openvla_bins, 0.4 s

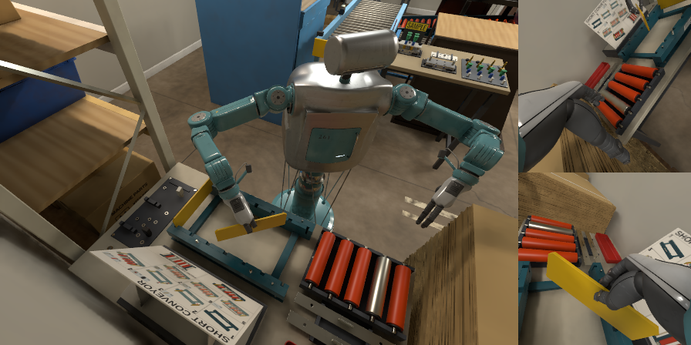R -26 172 828, 23 57 79, 34 71 -62, 0, tips 16 38 124, 22 53 125, 4 52 125. L 556 128 815, -1 65 76, 70 -54 48, 96, tips 15 12 123, 21 -106 124, 4 -106 125. Base. Camera 941, 1 -65 -76

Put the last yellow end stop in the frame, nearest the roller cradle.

178 144 123 129 90 85 0 128 128 128 128 128 128 128 128 128 128 128 128 128 128 128 255 128 128 128 128 128 128 128 128 128 128 128 128
